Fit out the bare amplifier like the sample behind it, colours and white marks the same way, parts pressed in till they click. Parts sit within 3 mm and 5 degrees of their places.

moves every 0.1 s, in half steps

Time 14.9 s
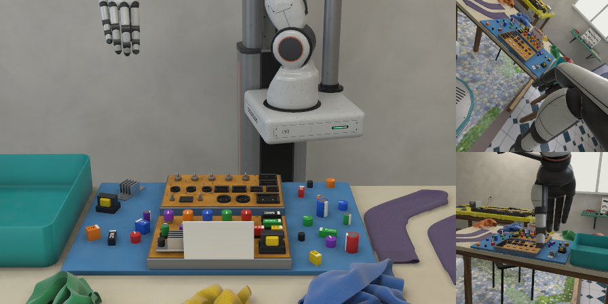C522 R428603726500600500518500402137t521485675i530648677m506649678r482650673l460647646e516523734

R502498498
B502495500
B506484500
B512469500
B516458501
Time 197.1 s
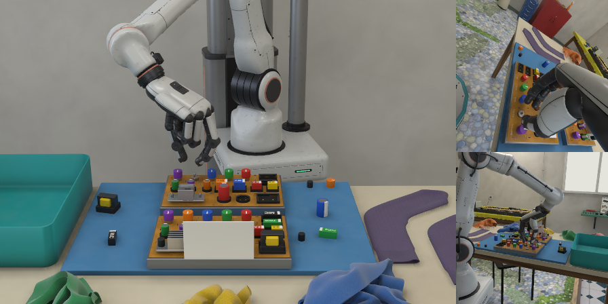C522 R479645614502600497594497465025t521543677i533588678m509590678r486559583l468559576e507545696

R620496502502490500500i500502500r500496506l501498505
R618498502500490500500r500498505l501500504
R620498502500490498500l500500502
R622498504500492498500r500500503l500500502
R618500502500492498500r500501502
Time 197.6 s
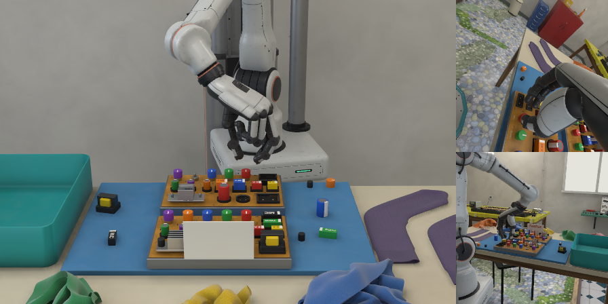C522 R512645614500600499597500474026t521543676i534590678m509590678r486556591l469557582e516544707

R620498502500490496500r500501502l501499501
R620498502500490496500r500501502l501499501
R620500502500490498500l501499501
R614506504500492498500
R602524503498494496500
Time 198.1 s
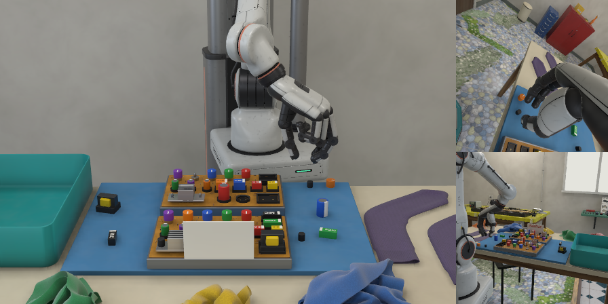C522 R545645614498600501599502483026t521543676i534590678m509590678r486557594l470556584e518544710

R584542501498494496500
R548548502
R518540501
R504524502
hold
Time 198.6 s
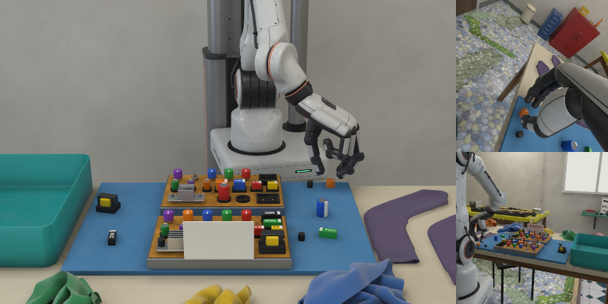C522 R557656615499600501599501486026t521543676i534590678m509590678r486557594l470556584e518544705

R498500500
hold
hold
hold
R498512500
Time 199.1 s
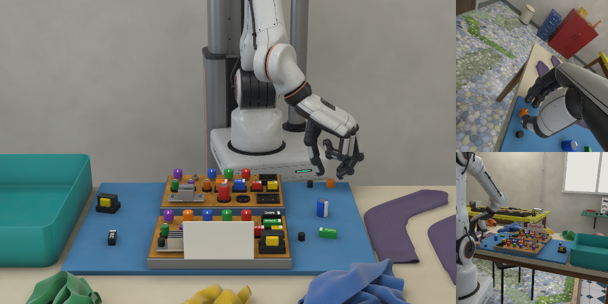C522 R557656614500600500599500486026t521543676i534590678m509590678r486557594l470556584e518544705

R498524500500502500500
R498526500
R500516502
hold
hold
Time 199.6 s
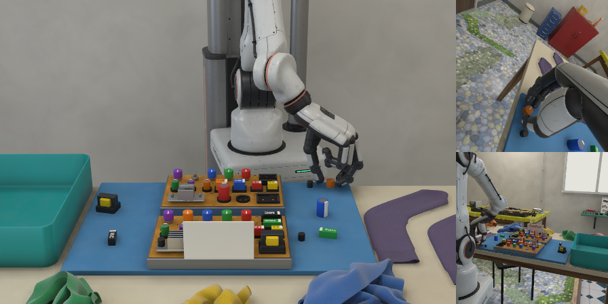C522 R557661615500600500599500485026t521543676i534590678m509590678r486557594l470556584e518544703

R498498500
hold
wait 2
R500502500t500505500i500497500m500495500
hold
R500502502i500497501m500495500
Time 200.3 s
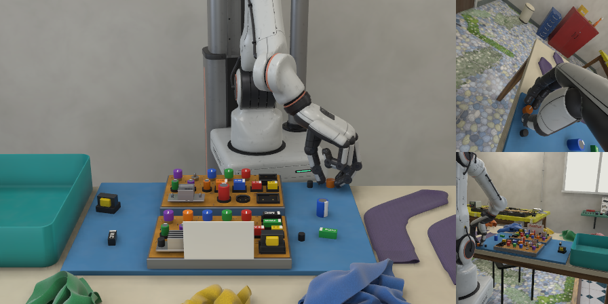C522 R557661614500600500599500485019t522547677i534588678m509586678r486557594l470556584e518544703

Rt500504500i500496501m500495500
Rt500504500i500496500m500495500
Rt500501500i500493500m500499500
Rt500499500i500494500
R498494500t500505498i500497499m500496498
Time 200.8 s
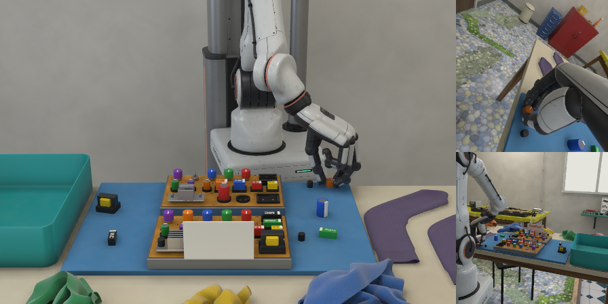C522 R557661615500600500599500485015t521547677i534582679m509583678r486557594l470556584e518544703

R494470500500502500500t501517495i499495497m500491496r500501497l500500498
R486446500500506500500t502520494i498495497m500491496r500500496l501501496
R458434499500516500500t502521494i498492497m499490496r500500496
R428438498500528500500t502522492i498489496m499489495r500500496l501501496
R408462499500534500500t502524491i498488495m499487494r500500496l501501497
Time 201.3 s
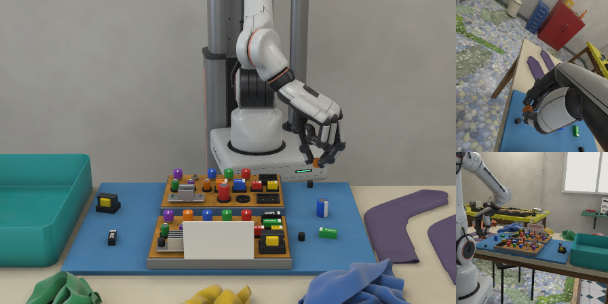C522 R546647614501600499595499469010t522551676i534583678m509582678r486557588l470557579e518544714

R398484499502538500500t502527490i497486495m499486494r500501496l501501497
R398498499502540502500t502527490r500501496l500501497
R396500497502540504500r500501496l500501497
R394500498502540504500i497485495r499501496l500501497
R396502499502540502500
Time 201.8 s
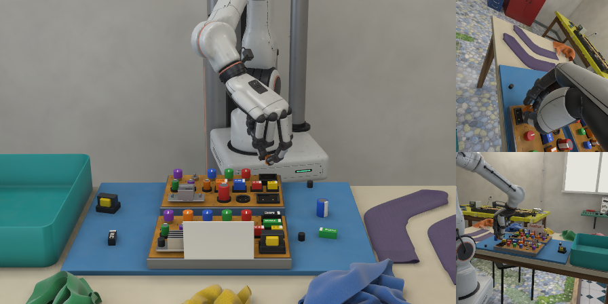C522 R517646614502600500577498436009t522552676i534583678m508581678r486558582l470559574e521544721

R394502500500540504500r499501497l500501497
R394502498500540504500
R396502497502540504500r500502498
R394502500502540504500
R402502499500538504500
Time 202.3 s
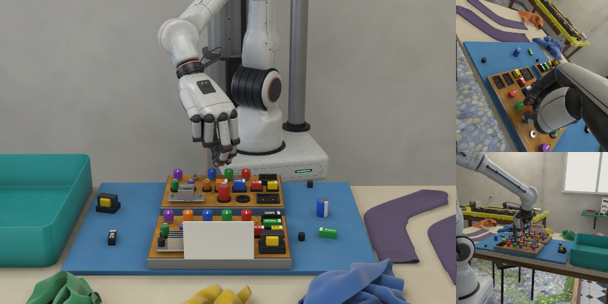C522 R489646613502600500547499412009t522552676i534583678m508581678r486560580l469559572e523544718

R410504499500534504500
R438514500502524504500
R464524499502514504500
R488518498500506504500
R496506500t502524491i497487495m500488494r499501499
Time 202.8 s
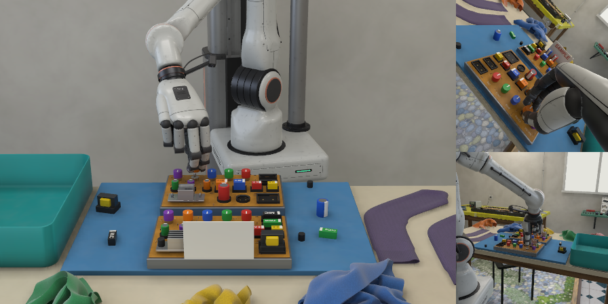C522 R477650613502600500532500405009t522552676i534583678m508581678r486560580l469559572e522544715

Rt501521492i498488495m500489495
Rt501519494i498489496m500491496
hold
Rr500501500
R500502500498496502500
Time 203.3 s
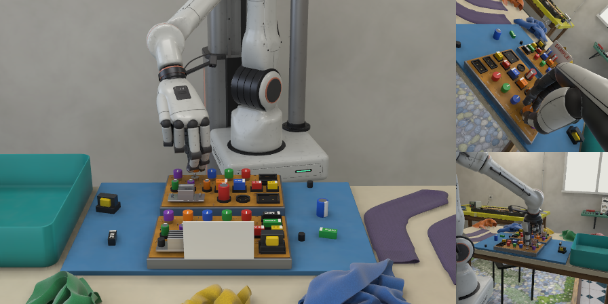C522 R477650613500600500533500406010t522551676i534583678m508581678r485561579l469559572e522544715

R500504502494490502500
R500508502494490502500
R500512502498494502500t501521493m500490495
R500514500t501519493
R500510500m500491496
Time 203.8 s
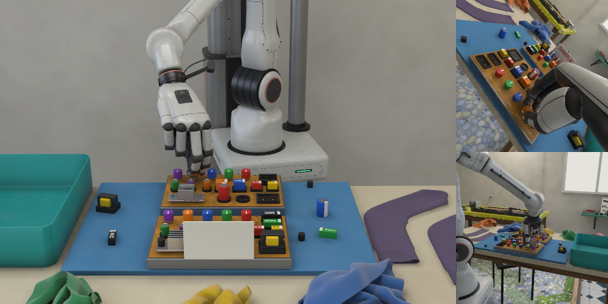C522 R477653613499600497539498408010t522551676i534583678m508581678r486561579l469559572e521544714

R500506500
hold
hold
hold
R500506502
R500514502
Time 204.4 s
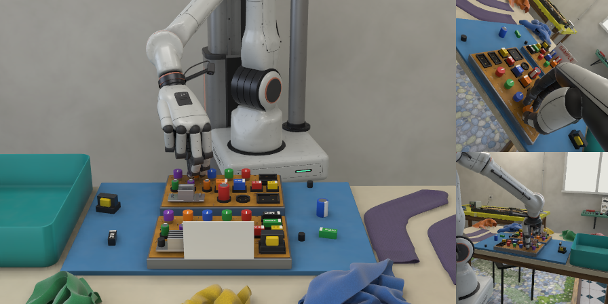C522 R477654613499600497538498408010t522551676i534583678m508581678r486561579l469559572e521544713

R500516502t501521493m500490495
R500518502t501523492i497488496m500489495
Rt501526491i497486495m500488495
Rt502527490m499487494
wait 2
R500506502t501514496i498493498m500494498
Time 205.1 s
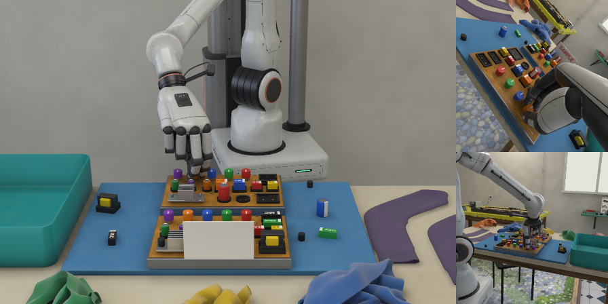C522 R477654613499600497538498408009t521551676i534583678m508581677r486561579l469559572e520544713

R500496502t500499500i500499500m501500500l500500501
R500496500i500501500m501501500l500500501
R500494500t500498500i500501500m500501500l501500500
R494476498500502500500t500498500i500502500m500502500l500500499
R484458491500508500500t500498500i500502500
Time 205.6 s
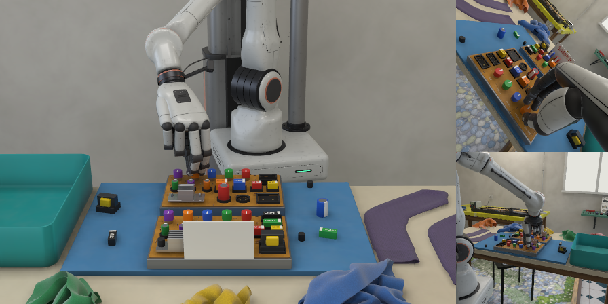C522 R476650613499600497537498407015t522548676i534586678m509584678r486561579l468560572e521544714

R457464475498518504500t500492500i500508499m500510499r500497504l501497503
R435484462498528508500t500489500i500511500m500513500r500498504l501498504
R424496454500534510500t500490500r500497509l501497508
R422498453498534512500r500500506l501499505
R420500453498534512500r500499504l501500503
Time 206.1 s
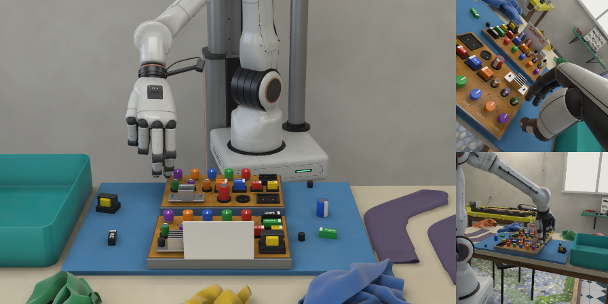C522 R456647602491600499510500400039t521537676i534596678m509597678r486558588l469556579e517544709

R420500455498534512500r500500503l501499504
R422500453498534512500r500500503
R424498452500534514500r500500503
R428500454500532514500r500500503l501500502
R437504460500526512500
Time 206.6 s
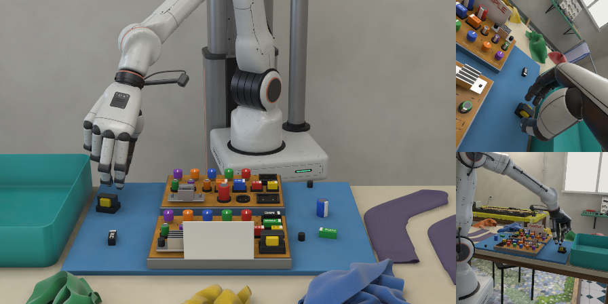C522 R435647590483598505478501402040t521536676i534597678m509597678r486558592l470555584e508545697

R459514473500518508500r500499502
R479520485498510506500
R492514494
Rl500500501
hold
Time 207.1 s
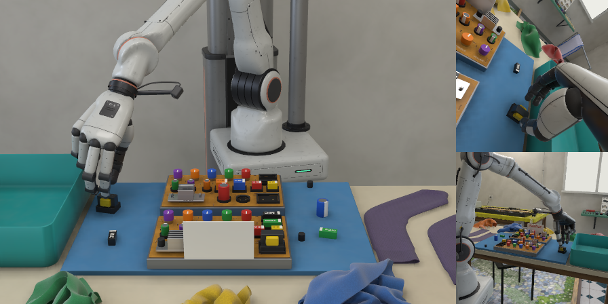C522 R430650586481598506472500404040t521536676i534597678m509597678r486557594l470555585e504546692

hold
R502520502500500502500
R502538504
R502538504
R500522502
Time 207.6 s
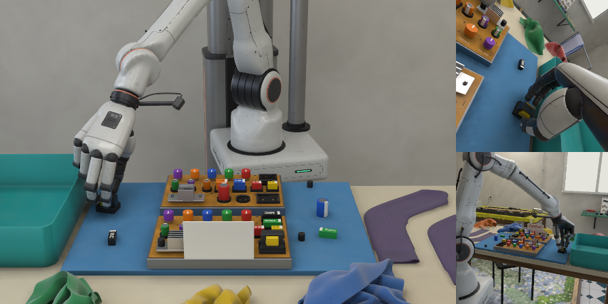C522 R430657587480598506472500404040t521536676i534597678m509597678r486557594l470555585e503547691

R502510500
R502504502
hold
hold
R500500500t500501501i500496500m500497500
Rt500504501i500494500m500495500
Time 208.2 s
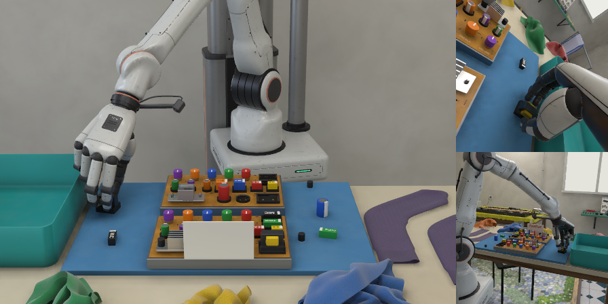C522 R430658587480598506472500404039t521536676i534596678m509596678r486557594l470555585e503547690

Rt500504500i500494500
Rt500506500i499494500m500495500
Rt500506500i499499500m500495500
Rt500501500m500499500
Rt501512497i499492498m500495498r500500498l500501498
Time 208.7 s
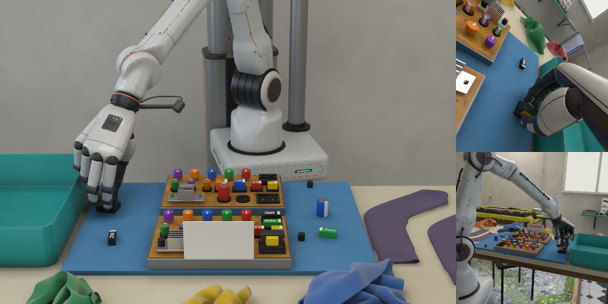C522 R430658587480598506472500404030t521541677i533592679m509591679r486557594l470555585e503547690

Rt502524492i498485496m499489495r500500496l501500496
Rt503534488i498480494m499484493r500500496l501501496
R502494502t503533488r500500496l501501496
R504470502t503534488i497480493m500483493r500500496l501501496
R510438500r500500496
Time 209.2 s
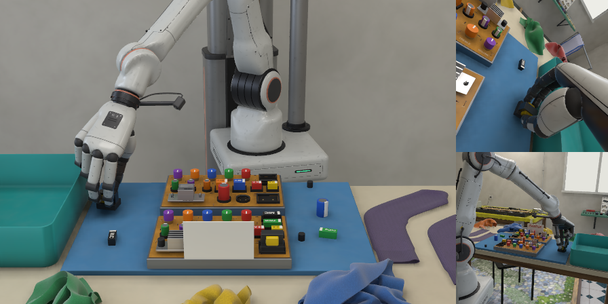C522 R431655587480598506472500404026t521543676i534589678m509590678r486557587l470556579e504547691

R538412499500498500500m499483493r500501496l501501497
R570410500500494500500t504534488r500501496l500501497
R598432499500492500500
R618460500502490498500i497481494r500501496l500501497
R628484500502488498500
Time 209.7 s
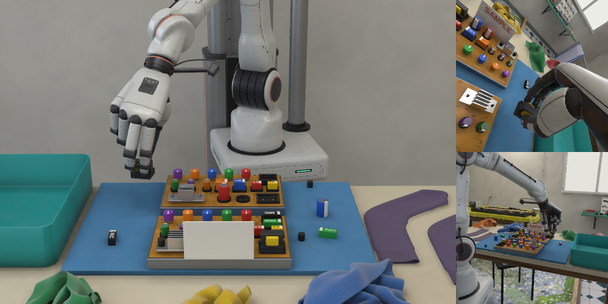C522 R454638586479598504479500402026t521543677i534589678m509590678r486558582l470558574e514544704

R628494498500488498500
R628498500502490498500r499502498l500501499
R630500500502490498500
R628498500500488498500
R630500500500488496500
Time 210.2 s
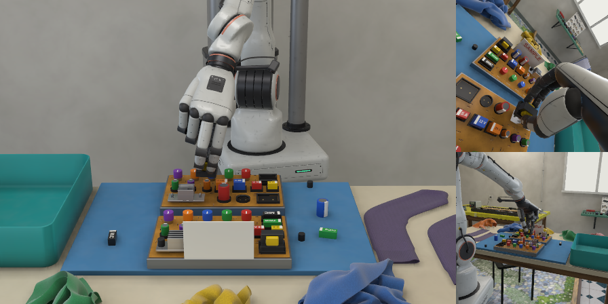C522 R489637586478597502489499401026t521543677i534589678m509590678r486560580l469559573e519544715

R626502498502490496500
R626508498502490496500
R608528498500490496500
R588550501500492496500
R550554502502494496500
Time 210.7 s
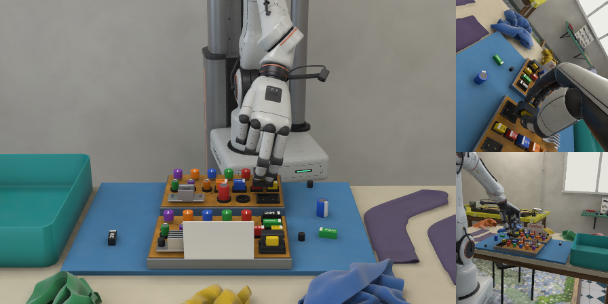C522 R518645585478598501497500400026t521543677i534589678m509590678r486560580l469559573e517544715

R522546501
R506526500
hold
hold
hold
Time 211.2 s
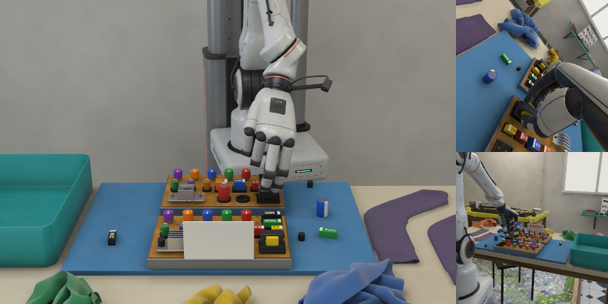C522 R519650585480598501498501400026t521543677i534589678m509590678r486560580l469559573e517544712

R498504502498504498500t505535487i497480493r500501499
R498510500498506498500
R498508500t505536486m499482493
R498506500
R500512502
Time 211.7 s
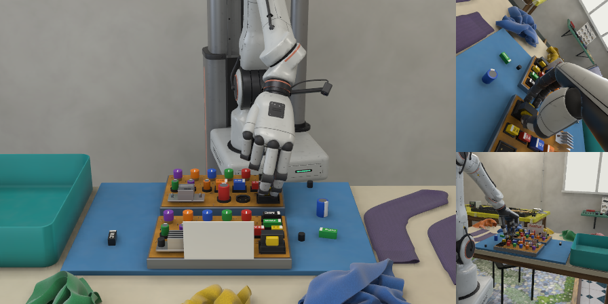C522 R519652585480598501495500400026t521543676i534589678m508590678r486561579l469559572e518544711

R500520502
R500522504
R498526504
R498526504
hold
hold
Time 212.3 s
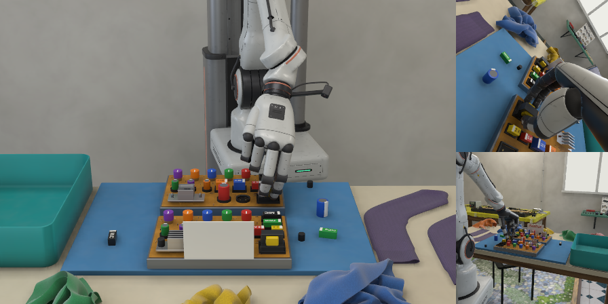C522 R519653585480598500495499400026t520542676i533588678m508589677r486561579l469559572e518544710

R498510504t502519495i499490497m500491497
R498500502t501500500i500499500m500499500
R498498502t500499500i500501500m500501500
R500494502t500499500i500501500m500501500
R502472500t500499500i500502500m500502500
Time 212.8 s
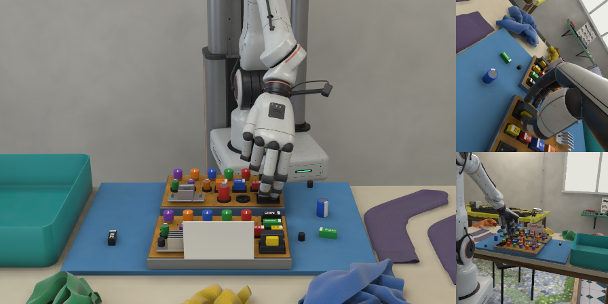C522 R519652585480598501495500400031t521540676i534591679m508592678r486561579l469559572e518544711

R506450494500502498500t500498499i500502499m500502499
R529454467500508494500t500497499
R554474438500512488500t500499500i500503500m500502500r500500504l501497504
R566494424500514486500r500498505l501496505
R565498422500516486500r500497510l501498507
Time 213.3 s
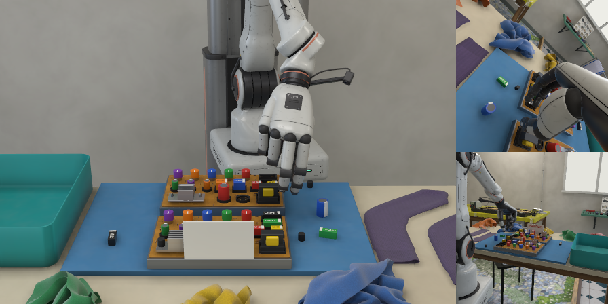C522 R531644571489599502485500401035t521538676i534594678m508594678r486559584l470556577e519544702

R567504420498516486500m501501500r500499506l500499504
R566512424496514486500r500500505l500500503
R556532436496512488500r500500503l500500502
R540548453496508490500r500500503l501500502
R523550473496504494500r500500503l501500502
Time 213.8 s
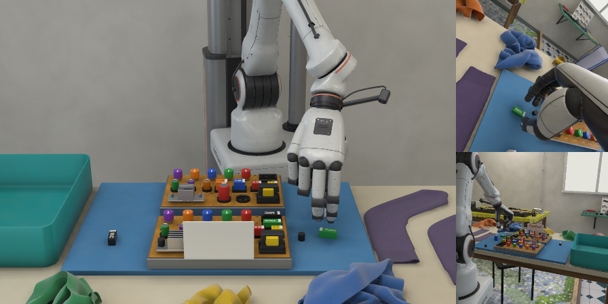C522 R547652553499600502474502403035t521538676i534594678m509595678r486558591l469556582e526549680

R508538490496502496500r500499502l501500503
R500520500r500499502
hold
R498498502498500500500
hold
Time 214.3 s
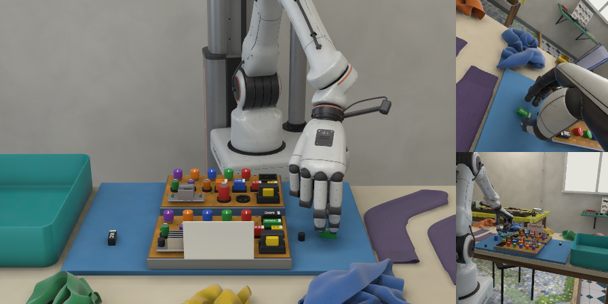C522 R548656553500600501474501404035t521538676i534594678m509595678r486557594l470556584e526550678

hold
hold
hold
R498498502
R496498502
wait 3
R500500502t501504500i500494500m500496500
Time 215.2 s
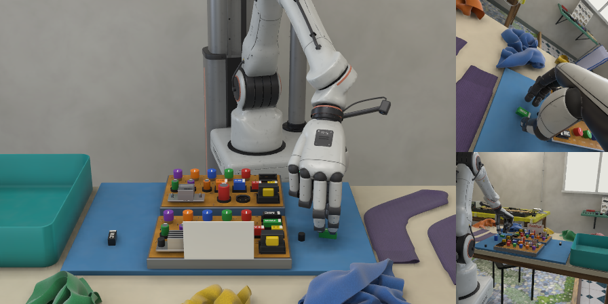C522 R547656553500600500474500404035t521538676i534594678m509595678r486557594l470556584e526550678

R500506504
R500512504m500496500
R498514502t500503500m500497500
R498510502t500506499i499496499m500497499r500500499l500500499
R498506502t500500501i500500499m500499500r499500500l500500501
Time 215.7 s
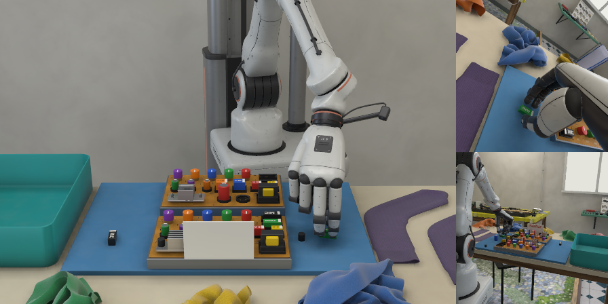C522 R547660553500600501474501404022t521545676i533587678m509589677r486557593l470556584e527551677

R500502502t500504499i500498499m500498499l501500500
Rt501514496i499494498m499493498r500501497l501500497
Rt500504499i500500501m500499500r501500500l501500500
Rt501509498i500497499m500497499r500500497l500500498
Rt499492503i501503502m500502502r500500502l500500502
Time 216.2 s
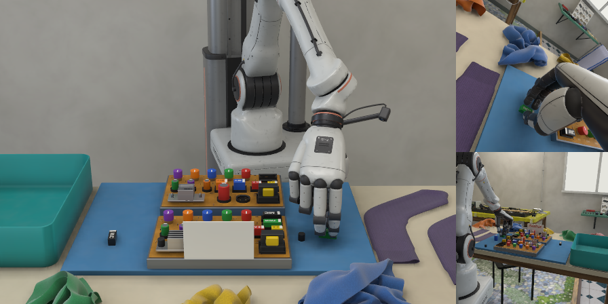C522 R547660553500600500474500404010t522553674i533584677m509585676r486557592l470556583e527551677

R498500500t500497503i501498501m500498502
R498502500t499498502r500500502
R498502502t500504500i500495500m500495500
Rt500506500i500494500m500494500
Rt500503499i499498499m500498499
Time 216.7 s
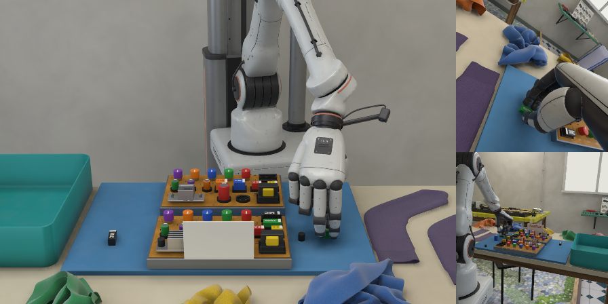C522 R547660553500600500474500403011t521550677i534582679m509582679r486557594l470556584e527551676

Rt501510497i499496498m500496498r500500498l500500498
Rt502517494i498493497m499493496r500500496l501500496
R500498502t502520493i498491497m499491496r500500496
R498476504500504500500i498490497r500500496l501501496
R496450506500508500500r500500496l501501496
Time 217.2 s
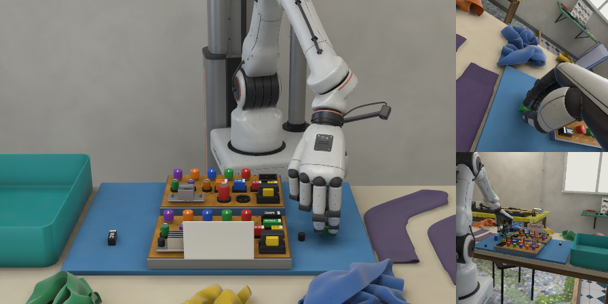C522 R547657553500600500472500404009t521552676i534582678m509582678r486557589l470556580e527550677

R491436518498526500500m500491496r500500496
R485436531500546500500r500501496l500501497
R481450539500558500500r500501496l500501497
R479470541502562502500
R479482541502562502500r499501496l500501497
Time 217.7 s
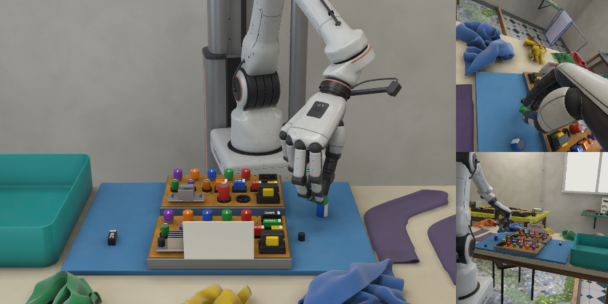C522 R543644562501600499430500428009t521552676i534582678m509582678r486558583l470558575e527548683

R479488541502562502500
R479494541504562502500
R479496541504562500500t501518494r500502499l500501499
R479500541504562500500
R477500543504564502500
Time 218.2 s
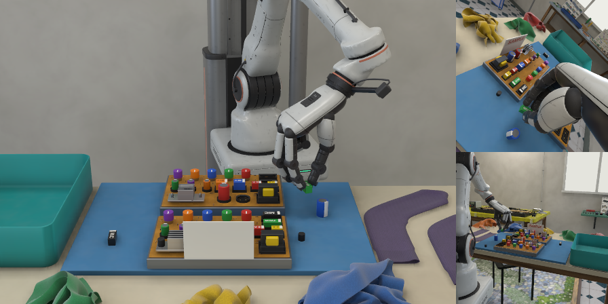C522 R537643573501600499402501480009t521552676i534581678m509582678r486560580l469559572e530550679

R477502541504562502500r499502499
R477500541504564500500
R477500541504564500500
R479502541504562500500
R477502541504564500500
